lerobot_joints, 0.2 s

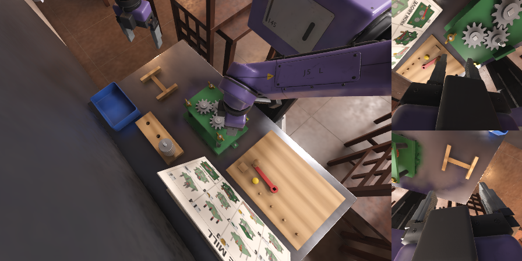R joints 131 55 59 101 -31 -110 42, 496 -275 265, 0 0 -100, 55 -83 0, 94. L joints 144 24 41 112 -27 -73 28, 442 120 197, 0 3 -100, -73 -69 -2, 42. Torso joints 780. Base. Camera 633 249 736, -16 -32 -93, -80 59 -6
{"right_j1.pos": 131.4, "right_j2.pos": 54.5, "right_j3.pos": 59.3, "right_j4.pos": 100.6, "right_j5.pos": -31.4, "right_j6.pos": -110.2, "right_j7.pos": 42.0, "right_grip.pos": 100, "left_j1.pos": 144.0, "left_j2.pos": 23.5, "left_j3.pos": 40.5, "left_j4.pos": 111.9, "left_j5.pos": -27.0, "left_j6.pos": -72.7, "left_j7.pos": 27.9, "left_grip.pos": 44, "t1.pos": 780.4, "forward.pos": 0.0, "left.pos": 0.0, "turn_left.pos": 0.0}

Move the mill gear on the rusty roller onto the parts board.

{"right_j1.pos": 131.4, "right_j2.pos": 54.6, "right_j3.pos": 59.4, "right_j4.pos": 100.5, "right_j5.pos": -31.3, "right_j6.pos": -110.3, "right_j7.pos": 41.9, "right_grip.pos": 100, "left_j1.pos": 141.0, "left_j2.pos": 12.2, "left_j3.pos": 44.5, "left_j4.pos": 104.2, "left_j5.pos": -21.1, "left_j6.pos": -70.7, "left_j7.pos": 37.3, "left_grip.pos": 44, "t1.pos": 779.9, "forward.pos": -0.1, "left.pos": 0.0, "turn_left.pos": 0.0}
